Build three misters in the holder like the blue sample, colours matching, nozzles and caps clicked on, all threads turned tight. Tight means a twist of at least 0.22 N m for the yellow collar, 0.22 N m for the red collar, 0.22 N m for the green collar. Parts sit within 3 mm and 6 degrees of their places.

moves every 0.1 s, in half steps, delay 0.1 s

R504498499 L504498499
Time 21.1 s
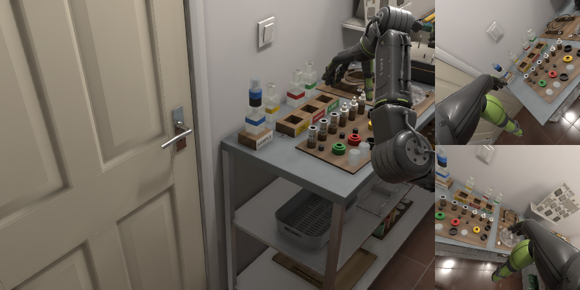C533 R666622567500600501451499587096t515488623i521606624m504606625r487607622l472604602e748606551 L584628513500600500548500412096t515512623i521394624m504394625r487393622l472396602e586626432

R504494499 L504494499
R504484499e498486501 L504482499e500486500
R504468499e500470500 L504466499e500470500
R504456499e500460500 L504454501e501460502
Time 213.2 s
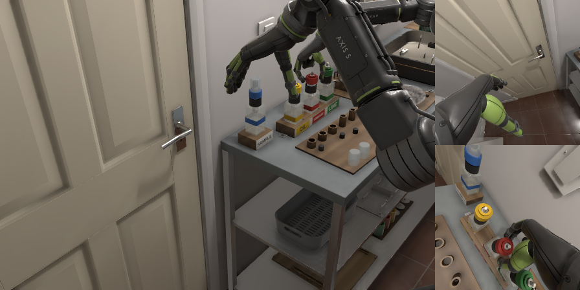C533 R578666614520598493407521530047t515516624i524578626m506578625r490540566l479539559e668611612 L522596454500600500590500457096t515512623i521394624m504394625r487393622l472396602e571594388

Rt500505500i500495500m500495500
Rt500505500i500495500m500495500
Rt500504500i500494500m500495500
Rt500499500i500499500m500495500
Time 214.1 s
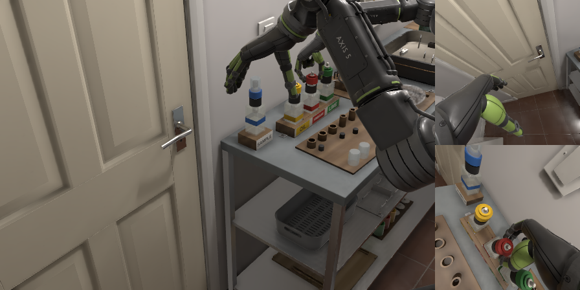C533 R577666614520598493407521531036t515522624i524573626m506572625r490540564l479539558e668611612 L522596454500600500590500457096t515512623i521394624m504394625r487393622l472396602e571594388

R504500499499574498500i498487497r500500497l501500498
R504500499501596497500r500500497l500500498e470476491
R504498499501604497500m499489497r500500497l500500498
R504498499501606497500
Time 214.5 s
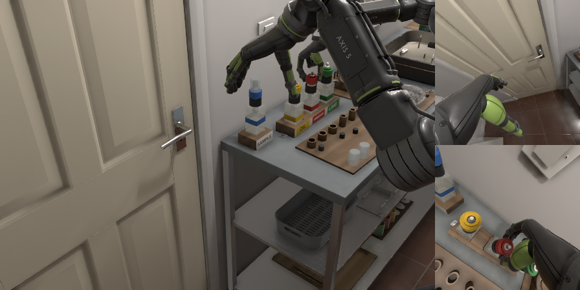C533 R578666614515598485431521569035t514522624i524572625m507571625r490540561l479539555e665608611 L522596454500600499590500457096t515512623i521394624m504394625r487393622l472396602e571594388

R502498499501606497500t503522495r500501497l500501498
R504498499501606497500
R504498499499606498500e435488478
R504500499499606498500m500490497r500501499l500501499
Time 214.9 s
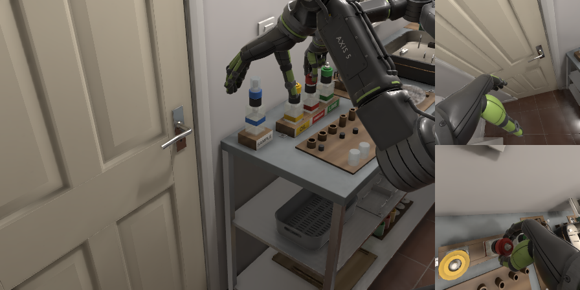C533 R577666614499598479502521598035t514522624i524572625m506571625r490541557l479540552e654605608 L522596454500600500590500457096t515512623i521394624m504394625r487393622l472396602e571594389

R504498499501606497500
R503498497499606498500
R503500497500606500500r499501499l500501499
R503498497500606500500
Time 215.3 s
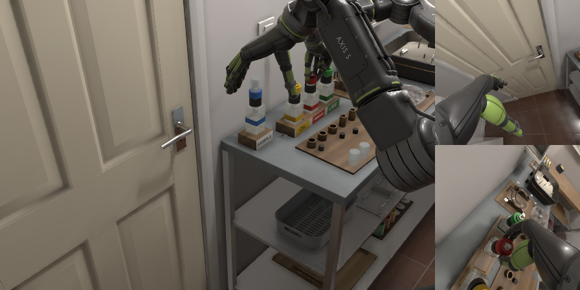C533 R577666614485598486572521566035t514522624i524572625m506571625r490541557l478541551e642605603 L522596453500600500590500457096t515512623i521394624m504394625r487393622l472396602e571594388

R503498497500606500500
R501500497500606500500
R502498499500604500500e477514489
R502498499500604500500
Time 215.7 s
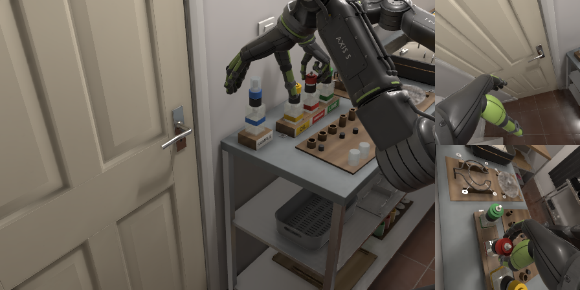C533 R577666614479598501598521494035t514522624i524572625m506571625r490542556l478542551e635609600 L522596453500600500590500457096t515512623i521394624m504394625r487393622l472396602e571594388

R502500499500606500500
R502500499500606500500
R502498499502604499500
R502498499502604499500
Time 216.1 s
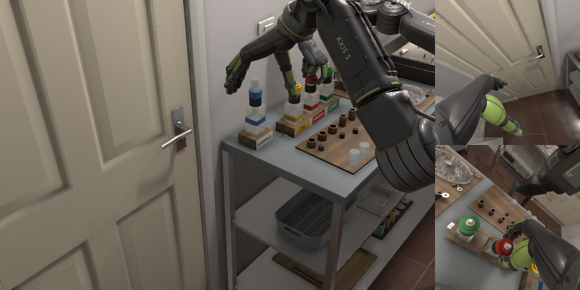C533 R577666614487598515564520426035t514522624i524572625m506571625r490542556l478542551e635612600 L522596453500600500590500457096t515512623i521394624m504394625r487393622l472396602e571595388

R503500501501606502500e549496528
R501498502501606502500
R501498502502606499500
R503500501502606499500
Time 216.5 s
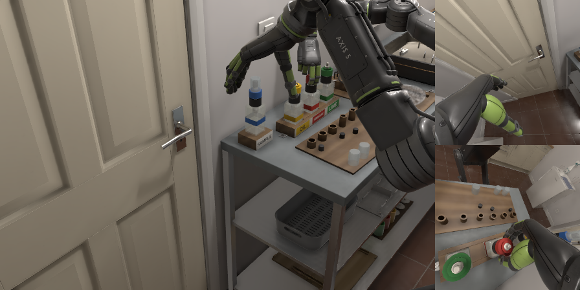C533 R577666614503598520491521403035t514522624i524572625m506571625r490542556l478542551e645611606 L522596453500600500590500457096t515512623i521394624m504394625r487393622l472396602e572594388

R503498501503606501500
R503498501503604501500
R503500501501602502500t503520495i499489498m500491497r500501500e553478507
R503498501501574502500t501509498i499495499m500496499
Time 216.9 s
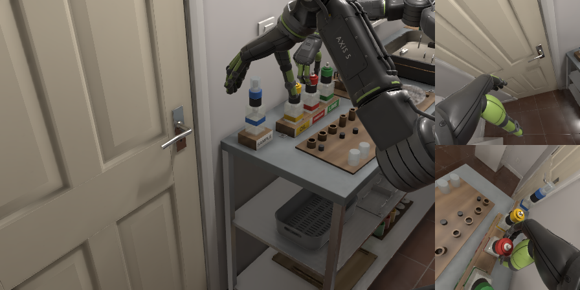C533 R577667614517598513424521439035t515522624i524572625m506571625r490542556l478542551e659609610 L522596454500600500590500457096t515512623i521394624m504394625r487393622l472396602e571594388

Rt500499500i500501500m500501500r500499500
R502498499502506499500t500497500i500503500m500502500r500499500
Rt500496500i500504500m500504500
Rt500495500i500505500m500505500r500499502l500499501
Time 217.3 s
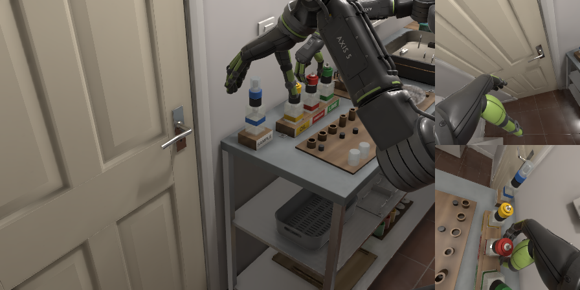C533 R577667614520598506408521467039t514520624i524574625m506573625r490542556l478542551e664607610 L522596454500600500590500457096t515512623i521394624m504394625r487393622l472396602e571595389

R503498497i500503500r500499506l501498505
Rt501498500i500501500r500499505l500498504
Rl501498506
R502498499r500501504
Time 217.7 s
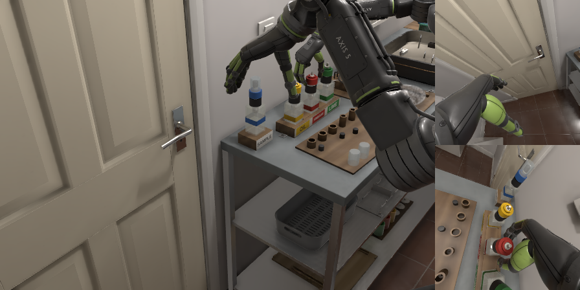C533 R577667614520598507408521467048t514515624i524578625m506578625r490540561l478540554e664606610 L522596454500600499590500457096t515512623i521394624m504394625r487393622l472396602e571595389

Rl501499504
hold
Rr500500502
hold
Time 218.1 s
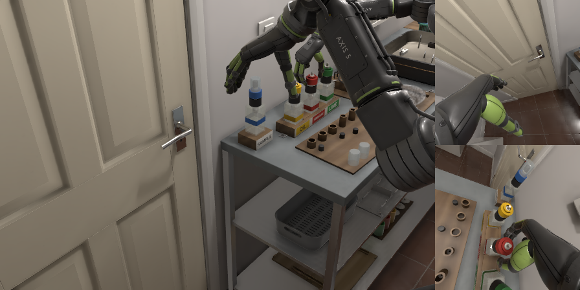C533 R577667614520598507408521467048t515515624i524578625m506578625r490541564l479539559e664606610 L522596454500600500590500457096t515512623i521394624m504394625r487393622l472396602e571595389

R504498499500468500500r500499501
R503498497500424500500r500499501
R503498497501402502500
R501498497499396503500
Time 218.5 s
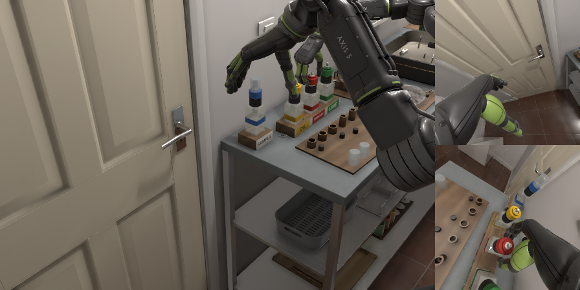C533 R578667614516598514426521436048t515515624i524578625m506578625r490540566l479539559e660608610 L522596454500600500590500457096t515512623i521394624m504394625r487393622l472396602e571595389

R504498499500394500500
R506498498500394500500
R505498496500394500500
R504498499501394502500
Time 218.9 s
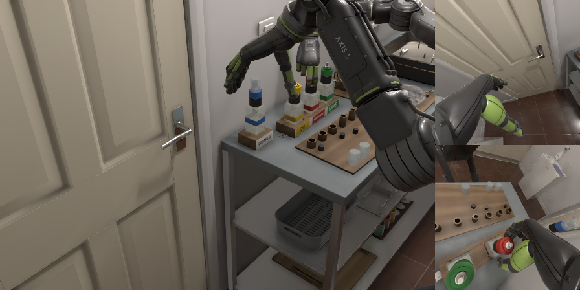C533 R577667614501598520494520402048t515515624i524578625m506578625r490540566l479539559e647612606 L522596454500600499590500457096t515512623i521394624m504394625r487393622l472396602e571595389

R504498501500394500500
R504498501500394500500e452492472
R504498501502394499500
R504498501503394501500
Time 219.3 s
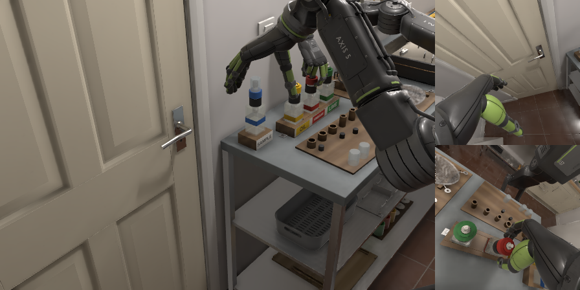C533 R577667614486598515567520428048t515515624i524578625m506578625r490540566l479539559e636612601 L522596454500600500590500457096t515512623i521394624m504394625r487393622l472396602e571594388

R504498501500396500500
R505498503500396500500
R503498503500394500500
R501498504500394500500
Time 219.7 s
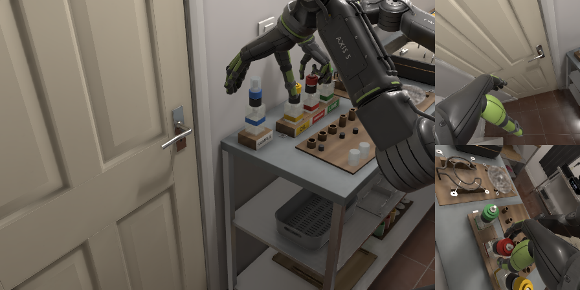C533 R577667614479598500598521498048t515515624i524578625m506578625r490540566l479539559e635609600 L522596453500600500590500457096t515512623i521394624m504394625r487393622l472396602e572594388

R501498502498396501500e527482510
R503498501498396501500
R502498499500396500500
R500500500501394502500
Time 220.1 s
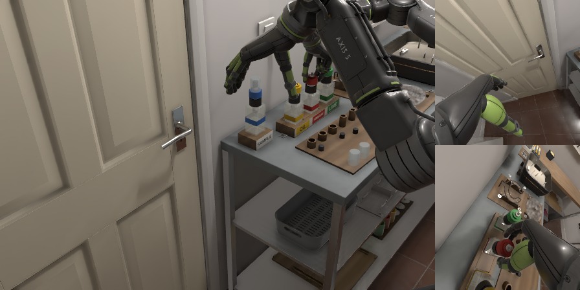C533 R577667614486598485569521569048t515515624i524578625m506578625r490540566l479539559e642605603 L522596453500600500590500457096t515512623i521394624m504394625r487393622l472396602e571595388

R500500500499394503500
R500498500498396501500e553498518
R500498500500396500500
R500498500500394500500
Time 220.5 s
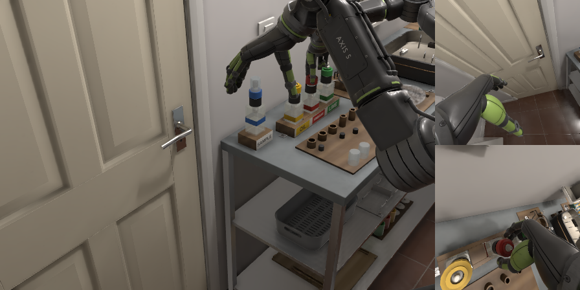C533 R577667614501598479499521598048t515515624i524578625m506578625r490540566l479539559e653605607 L522596454500600500590500457096t515512623i521394624m504394625r487393622l472396602e571595389

R501498497499394503500
R501498497499396503500
R502498499499398503500
R501498497498400501500e521514506
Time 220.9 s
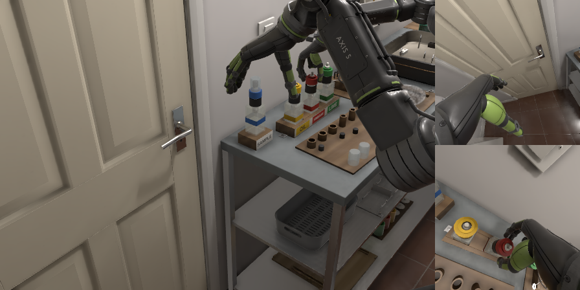C533 R577667614516598486429521567048t515515624i524578625m506578625r490540566l479539559e664608611 L522596454500600500590500457096t515512623i521394624m504394625r487393622l472396602e571595389

R502498499501426502500
R500498500501466502500
hold
Rt500501500i500499500m500499500
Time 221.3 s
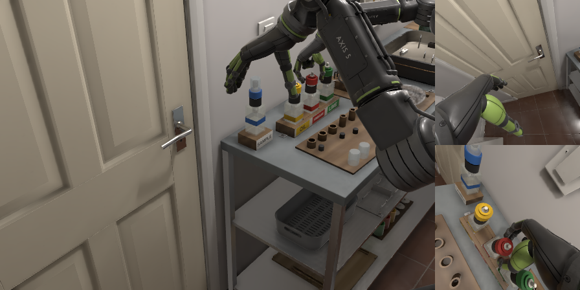C533 R577667614520598494407521530048t515515624i524578625m506578625r490540566l479539559e668611612 L522596454500600500590500457096t515512623i521394624m504394625r487393622l472396602e571594389

Rt500505500i500495500m500495500
R504498499
Rt500505500i500495500m500495500
Rt500504500i500499500m500495500
Rt500499500m500498500
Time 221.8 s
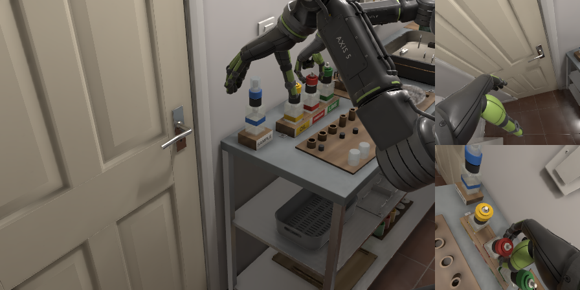C533 R577667614520598494407521531040t515519624i524574626m506573626r490540566l479539559e668611612 L522596454500600500590500457096t515512623i521394624m504394625r487393622l472396602e571594389

Rt500508499i499495499m500496499r500500499
Rt501516497i499491499m500493498r500500497l500500498
Ri499492499l501500497
R502498499500526500500t501516497i499491499m500492498r500500497
R504498499499568498500i499491498r500500497l501501497
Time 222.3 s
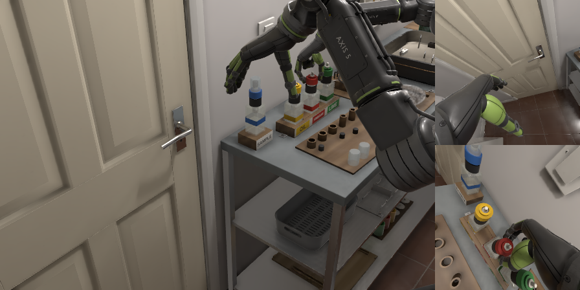C533 R577667614520598494407521531037t515521624i524573626m506572626r490540564l479539558e668611612 L522596454500600500590500457096t515512623i521394624m504394625r487393622l472396602e571594389

R504498499499594498500m500492497r500500497
R504498501502604499500t503517496i498490498m499491497r500500497l500500498e463474489
R504498499501606497500t504520495i498490498m499490497r500500497l500500498
R504498499501606497500t504522495i498489498l500500498
